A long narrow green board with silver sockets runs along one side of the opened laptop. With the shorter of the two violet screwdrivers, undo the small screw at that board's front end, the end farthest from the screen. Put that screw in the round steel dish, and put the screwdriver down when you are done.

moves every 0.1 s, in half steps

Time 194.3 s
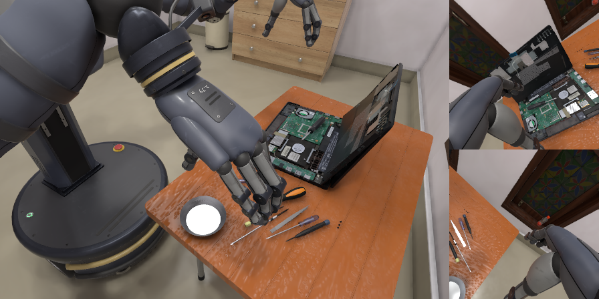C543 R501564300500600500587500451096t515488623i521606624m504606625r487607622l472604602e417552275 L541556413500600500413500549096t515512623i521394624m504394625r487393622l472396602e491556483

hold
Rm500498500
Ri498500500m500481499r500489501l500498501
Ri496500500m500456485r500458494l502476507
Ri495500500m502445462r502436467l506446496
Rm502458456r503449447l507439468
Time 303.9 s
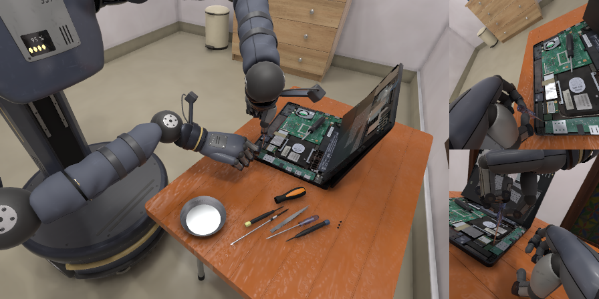C543 R515619366547585524586462468017t517524606i517569607m507543574r490540566l479539560e415591303 L529604380504600504483505402001t518466606i519445608m507455562r490457556l478458551e508528425

hold
hold
hold
L500502500500524500500
L503506500500550500500
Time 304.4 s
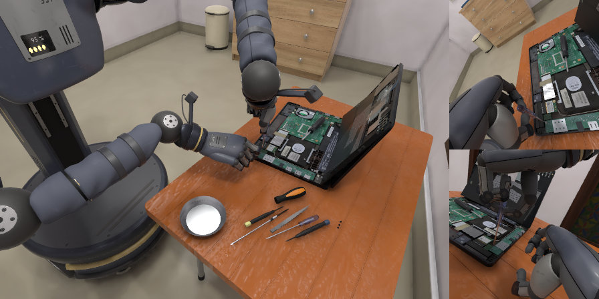C543 R515619365547585524586462468017t517524606i517569607m507543574r490540566l479539560e415591303 L529604380504600504471505405001t518466606i519445608m507455562r490457556l478458551e508528426

L504504502500578500500e503476539
L504502502500600500500
L503500500500610500500e500466570
L503502500498612501500
L502500499498612501500e492496607
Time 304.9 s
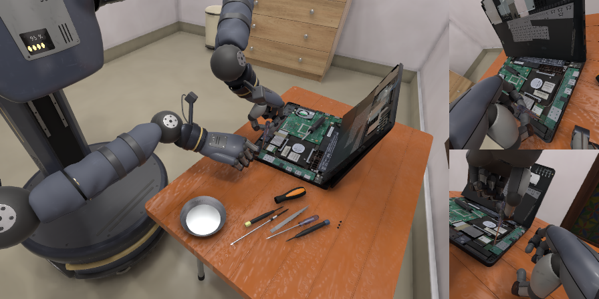C543 R515619366547585524586462468017t517524606i517569607m507543574r490540566l479539560e415591303 L530605380504600498404504471001t518466606i519445608m507455562r490457556l478458551e508521442

L502500499498612501500e485518621
L502500499499610498500
L502498499499608498500
L503498497499598498500
L503500497498586501500
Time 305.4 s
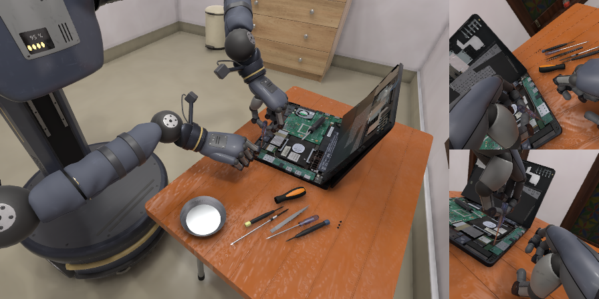C543 R515619366547585524586462468017t517524606i517569607m507543574r490540566l479539560e415591303 L530605379501600496424504565001t518466606i519445608m507455562r490457556l478458551e502522469

L502500499498574501500e491462505
L504498499497552500500
L504496499498536501500
L503498500500530500500e501470479
L503498497500528500500e501490492
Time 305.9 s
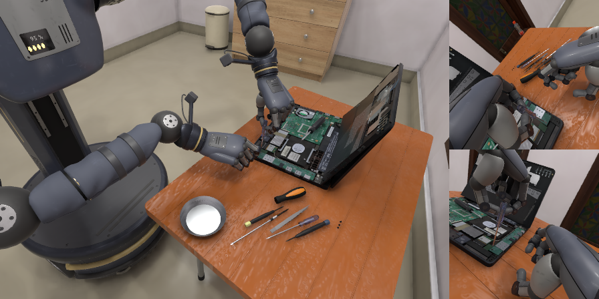C543 R515619366547585524586462468017t517524606i517569607m507543574r490540566l479539560e415591303 L530605379499600495458504591001t518466606i519445608m507455562r490457556l478458551e501512466

L502502499500528500500
L500500497500528500500
L499500498500528500500
L497500500500536500500e499566527
L498500501500552500500e501580517
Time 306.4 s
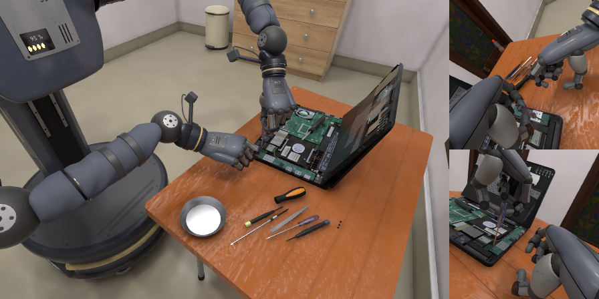C543 R515619366547585524586462468017t517524606i517569607m507543574r490540566l479539560e415591303 L530605379497600496488504599001t518466606i519445608m507455562r490457556l478458551e502523471

L500500500500562500500
L499500498499570498500
L497498497499586498500
L496500498500604500500
L496500498500612500500e528520392
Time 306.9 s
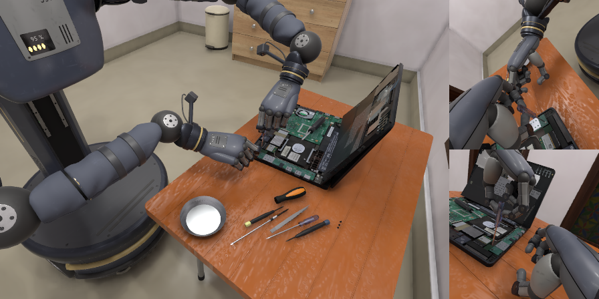C543 R515619366547585524586462468017t517524606i517569607m507543574r490540566l479539560e415591303 L529605379495600498564505577001t518466606i519445608m507455562r490457556l478458551e506537460

L496500498500608500500
L496498498502588499500
L497500500502564499500e506496428
L501500502502536499500
hold
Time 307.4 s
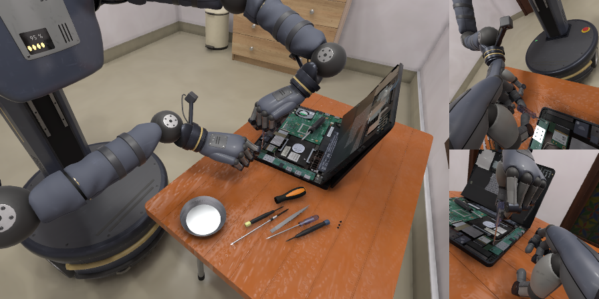C543 R515619366547585524586462468017t517524606i517569607m507543574r490540566l479539560e415591303 L528605379495600501596505526001t518466606i519445608m507455562r490457556l478458551e509538439

hold
L500506500500500500500
L500510500497500500500
L500512500
L498510501
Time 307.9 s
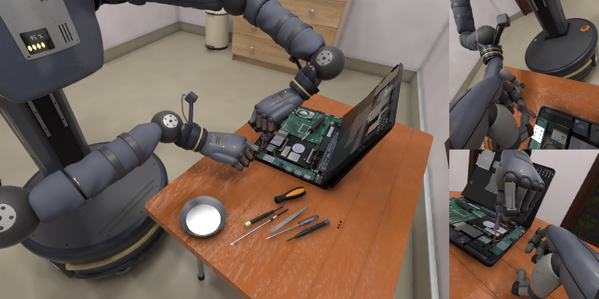C543 R515619366547585524586462468017t517524606i517569607m507543574r490540566l479539560e415591303 L528607379495600500596505526001t518466606i519445608m507455562r490457556l478458551e509539439

L500508500
L500508500500498500500
L500506500500490500500
L501506502500480500500
L501506502500468500500
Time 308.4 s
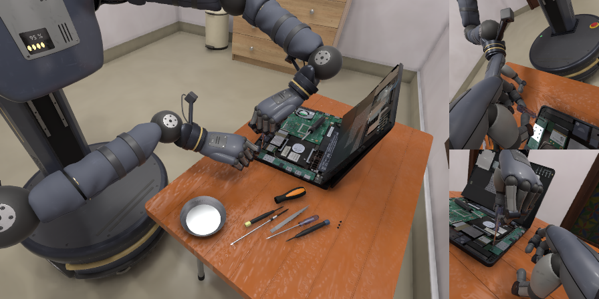C543 R515619366547585524586462468017t517524606i517569607m507543574r490540566l479539560e415591303 L529607378495600499593505536001t518466606i519445608m507455562r490457556l478458551e508540441

L501506502500460500500
L501506502500456500500
L501506502500454500500e495496548
L501506502500454500500
L501506502500454500500
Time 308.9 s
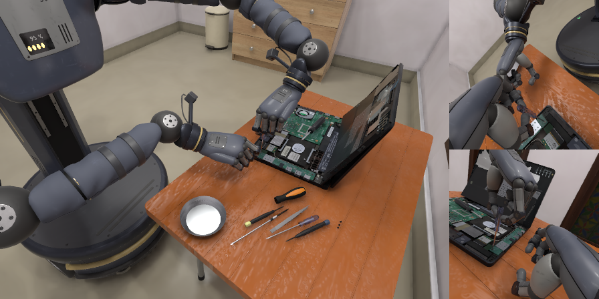C543 R515619366547585524586462468017t517524606i517569607m507543574r490540566l479539560e415591303 L529608378496600498570505571001t518466606i519445608m507455562r490457556l478458551e507539453

L501506502500454500500
L501506502500456500500e490490542
L501506502498456501500
L501506502498454501500
L501506502500454500500
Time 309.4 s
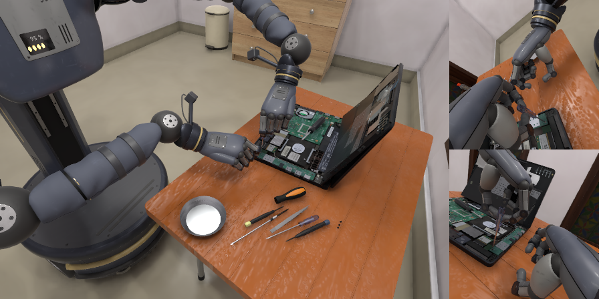C543 R515619366547585524586462468017t517524606i517569607m507543574r490540566l479539560e415591303 L530607378497600496535505594001t518466606i519445608m507455562r490457556l478458551e504537465

L500506503500454500500
L500506503500454500500e490478529
L500506503500454500500
L500506503500454500500
L500506503501454502500
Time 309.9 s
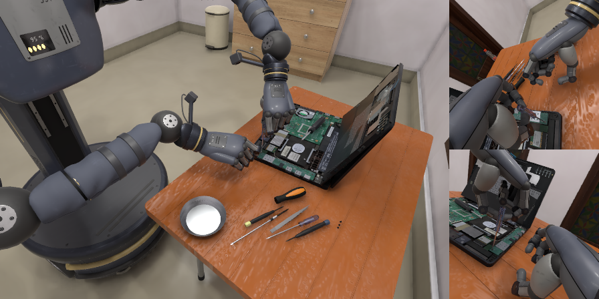C543 R515619366547585524586462468017t517524606i517569607m507543574r490540566l479539560e415591303 L530607379499600495492505600001t518466606i519445608m507455562r490457556l478458551e502531472

L500508503501454502500e497472505
L500508503500456500500e497486505
L498506504500456500500e496500508
L498506504500454500500
L498508501500454500500
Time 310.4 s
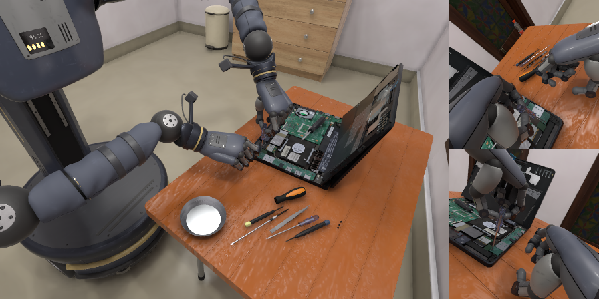C543 R515619366547585524586462468017t517524606i517569607m507543574r490540566l479539560e415591303 L530608379501600495452505588001t518466606i519445608m507455562r490457556l478458551e501528474

L498506501500454500500
L500506503500454500500
L501506504500454500500
L500506503500454500500
L500506500500454500500
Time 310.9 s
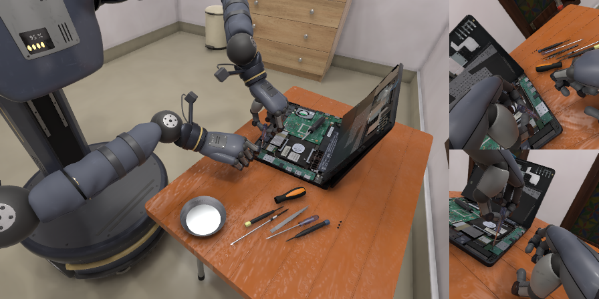C543 R515619366547585524586462468017t517524606i517569607m507543574r490540566l479539560e415591303 L530608380503600495420505560001t518466606i519445608m507455562r490457556l478458551e501533473

L498506501500454500500
L498506501500456500500e513506466
L500506503500456500500
L498506501503454500500
L497506503503454500500
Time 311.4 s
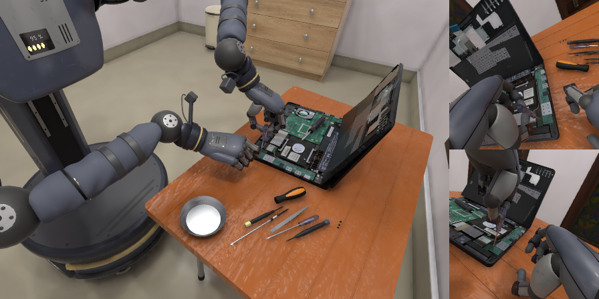C543 R515619366547585524586462468017t517524606i517569607m507543574r490540566l479539560e415591303 L530608380505600497402505521001t518466606i519445608m507455562r490457556l478458551e504536465

L498506501500454500500
L498506501500454500500
L498506501501454502500e511506457
L498506501501454502500
L497506503503454500500
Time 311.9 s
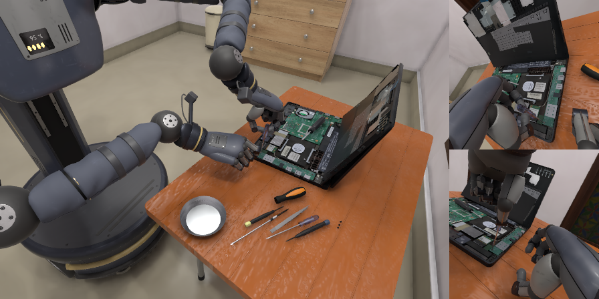C543 R515619366547585524586462468017t517524606i517569607m507543574r490540566l479539560e415591303 L530608380505600499402505479001t518466606i519445608m507455562r490457556l478458551e507538454

L496506501503454500500e509500454
L497506500500456500500
L497504500500456500500
L498504501501454502500
L498506501501454502500
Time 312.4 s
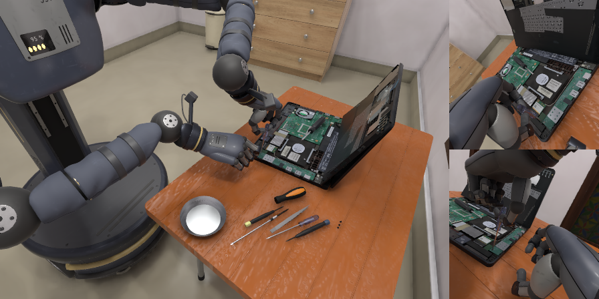C543 R515619366547585524586462468017t517524606i517569607m507543574r490540566l479539560e415591303 L530608381505600501420505440001t518466606i519445608m507455562r490457556l478458551e508540443

L497506500501454502500e500510459
L497506500501454502500
L497506500500456500500e501490463
L497506500500456500500e501478460
L497504500501454502500e500476459
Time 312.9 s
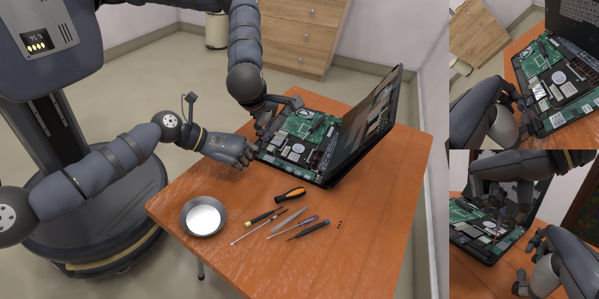C543 R515618366547585524586462468017t517524606i517569607m507543574r490540566l479539560e415591303 L529608380504600503452505413001t519466606i519445608m507455562r490457556l478458551e508539434

L497504500501454502500t501483491e498476457
L499504498500456500500e498476466
L499504498500464500500e497480468
Re499500498 L500504500501474502500e498484478
L500504500500486500500e499486486
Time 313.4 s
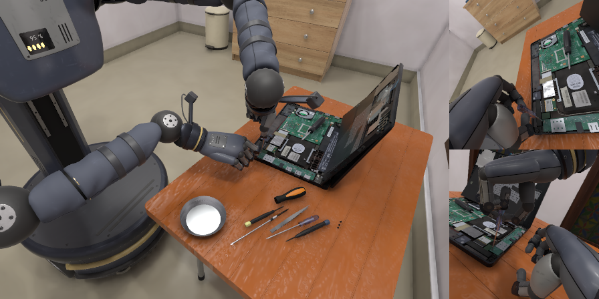C543 R515619366547585524586462468017t517524606i517569607m507543574r490540566l479539560e415591303 L529608380503600504482505402001t518466606i519445608m507455562r490457556l478458551e508533425

hold
L498502501
L500500500
L500498500
L499496498
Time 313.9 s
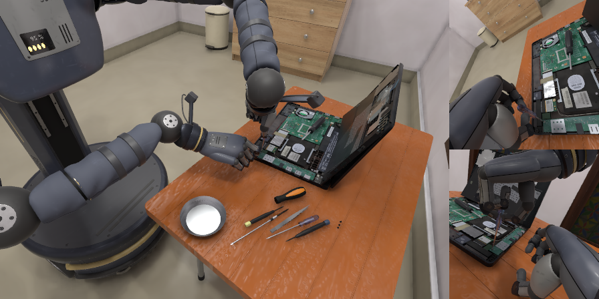C543 R515619366547585524586462468017t517524606i517569607m507543574r490540566l479539560e415591303 L529607380503600504483505402001t518466606i519445608m507455562r490457556l478458551e508532425

L500494500e499488496
L500492500
L500490500
L500490500e499484498
L500488500e499482496
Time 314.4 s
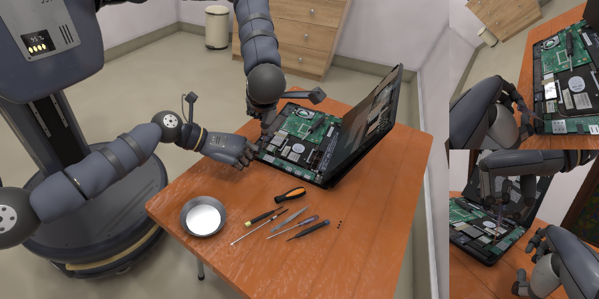C543 R515619366547585524586462468017t517524606i517569607m507543574r490540566l479539560e415591303 L529605380503600504483505402001t518466606i519445609m507455562r490457556l478458551e508529424

L500488500e499484496
Le499488496
hold
hold
hold
R493494488 L498494501
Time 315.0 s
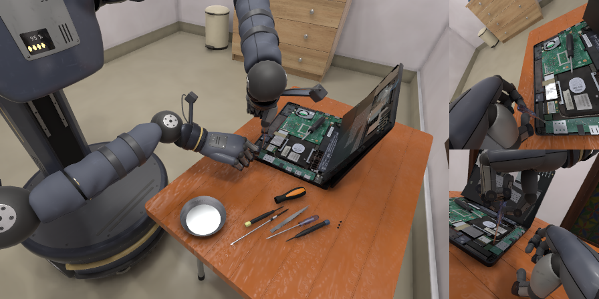C543 R515619366547585524586462468017t517524606i517569607m507543574r490540566l479539560e415591303 L529604380503600504483505402001t518466606i519445609m507455562r490457556l478458551e507526424

R483488473 L499488498
R468478451 L496482495500504500500
R454472434e457480435 L494480492500508500500
R448468424e447472427 L489482486500516500500
R446468422e439470429 L485488479500524500500
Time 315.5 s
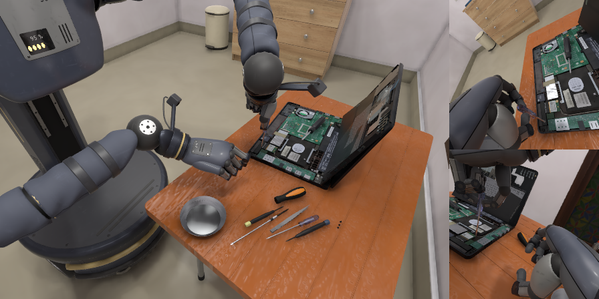C543 R505612351547585524586462467017t517524606i517569607m507543574r490540566l479539560e405587289 L527600379503600504476505403001t518466606i519445609m507455562r490457556l478458551e507523424

R447476420503500500500e431470435 L480494472500532500500
R445486418503502500500e424470439 L479498471500534500500
R443496418504504499500e417472447 L477500469500536500500
R443504418504504499500e411470454 L477500469500536500500
R444508416503504497500e409466461 L477500469500536500500
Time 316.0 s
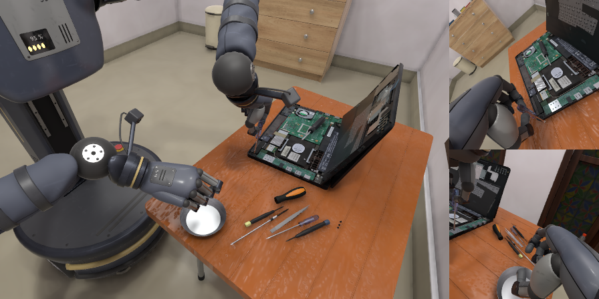C543 R490609329548584525585462464017t517524606i517569607m507543574r490540566l479539560e383579273 L521599371504600503447505416001t518466606i519445609m507455562r490457556l478458551e506521420

R444508416503504497500e410462466 L476502468500536500500
R444510419504504499500e412460472 L476502468500536500500
R449508425504502499500e421458480 L477500469500536500500
R461506444503502497500e443466487 L477500469500536500500
R475504463e464478494 L477500469500536500500
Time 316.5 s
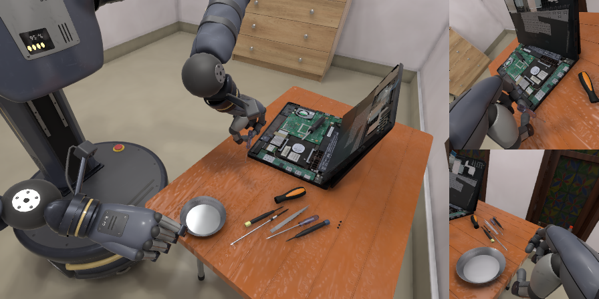C543 R476611308551582526583461460017t517524606i517569607m507543574r490540566l479539560e362568267 L515599362505600502421505439001t518466606i519445609m507455562r490457556l478458551e505519416

R489502483 L479500468500536500500
L477500469500536500500
R500500500 L477502469500536500500
L477500469500536500500
L477500469500536500500
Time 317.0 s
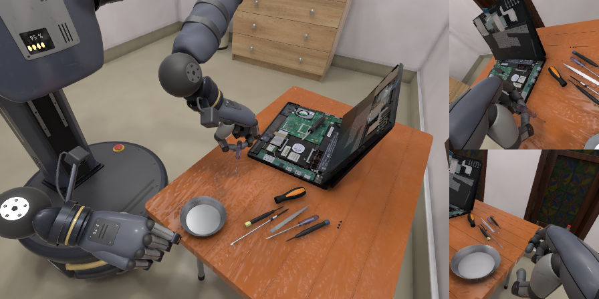C543 R475611306551582526583461460017t517524606i517569607m507543574r490540566l479539560e359567266 L509600353505600501405505470001t518466606i519445609m507455562r490457556l478458551e504517414

L477500469498536501500
L477500469498536501500e496490495
L477500469500536500500e495486494
L477500469500536500500
L477500469500534500500
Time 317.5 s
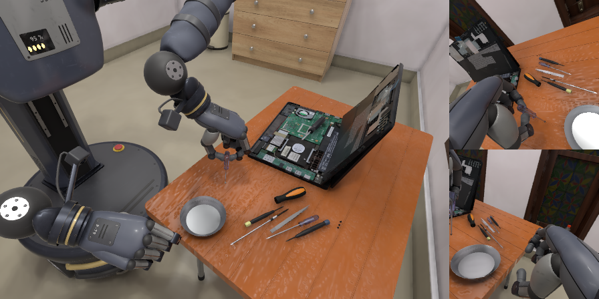C543 R475611306551582526583461460017t517524606i517569607m507543574r490540566l479539560e359567266 L503600344505600499400505504001t518466606i519445609m507455562r490457556l478458551e503515412

L479500468498534501500
L479500468498536501500
L477500469500536500500e499492498
L477502469500536500500e497490497
L477500469500536500500
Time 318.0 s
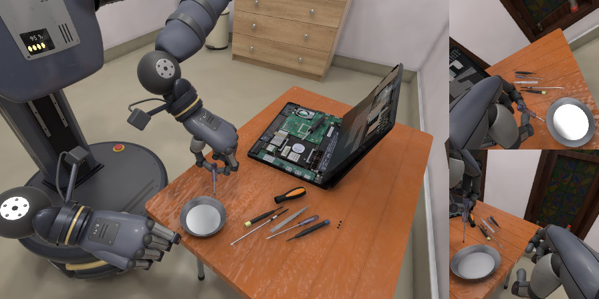C543 R475611306551582526583461460017t517524606i517569607m507543574r490540566l479539560e359567266 L497600335504600497408505538001t518466606i519445609m507455562r490457556l478458551e502514410

L479500471500536500500
L480500472498532501500
L484500477498528501500e505512506
L489500483500520500500e508516509
L492500491500512500500e506516508
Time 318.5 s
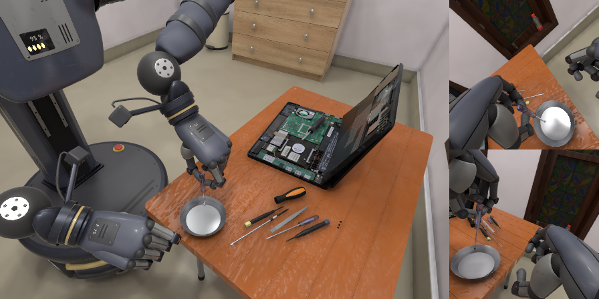C543 R475611306551582526583461460017t517524606i517569607m507543574r490540566l479539560e359567266 L492600328503600497422504562001t518466606i519445609m507455562r490457556l478458551e503516411

L496500495e505512506
Le503506503
Lt500484491
hold
Ri500501501
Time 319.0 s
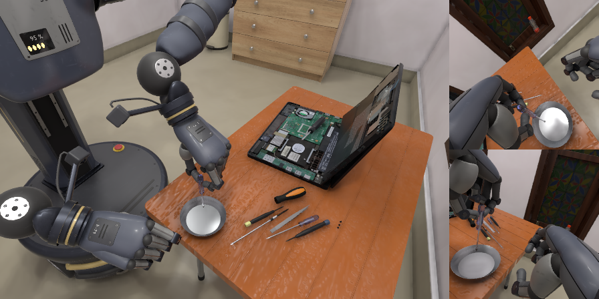C543 R475611306551582526583461460017t517524606i517569607m507543574r490540566l479539560e359567266 L491600328503600496423504564001t517466606i519445609m507455562r490457556l478458551e503518411

Rt513507503i499509505m499500506r500500501
Rt536525500i500531509m498510531r500498515l500499504
Rt547543489i504555501m497553551r497523547l496507529
Rt537557475i508557488m498597530r492574548l487540544
Rt507558467i508541481m500598496r493604513l478575525
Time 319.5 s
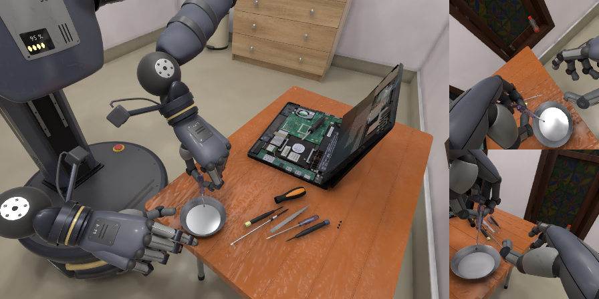C543 R475611306551582526583461460029t567563599i520623612m503592627r487562613l476546589e359567266 L491600328503600496423504564001t517466606i519445609m507455562r490457556l478458551e503518411

Rt490541473i506516490l483575498
Rt488520485i503505496m501512492r500530486l494537490
Rt494502500i499492508m500494505r500503498l500510493
Rt497486510i492463524m499456520r501477515l501496503
Rt490471515i491430526m500414501r504428510l506466511
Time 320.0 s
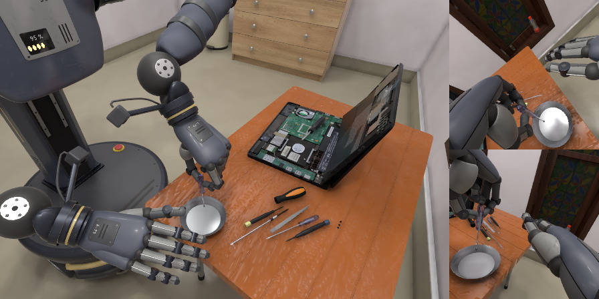C543 R475611306551582526583461460018t558599578i522629611m504635617r483634607l459614593e359567266 L491600328503600496423504564001t517466606i519445609m507455562r490457556l478458551e503518411

Rt478459510i495423515m502408465r507406475l515430494
Rt468457497i499444501m502441453r506430453l517432466
Rt476469494i501475497m502481467r503472456l506460460
Rt486482495i500493499r501496481l504490474
Rt494494498i500501500m500499494r500499493l504500493
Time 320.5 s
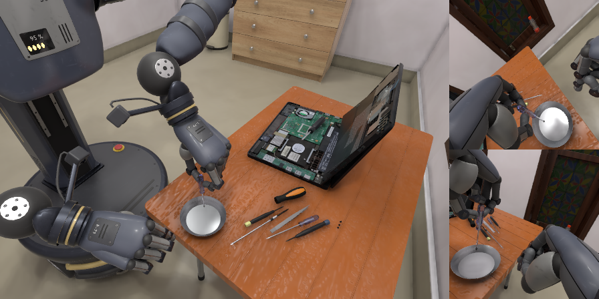C543 R475611306551582526583461460000t525547582i517552626m506543579r490540571l476538565e359567266 L491600328503600496423504564001t517466606i519445609m507455562r490457556l478458551e503518411

Rt498498499i500498500m500500495r500500495l502500495 L500500500498500501500
R501500502t498498499i500496499 L501502502495500504500
R503500503500502503500 L504506507491498505500
R505502506499502506500 L506510513483496511500
R509502511499502506500 L508514516477496516500
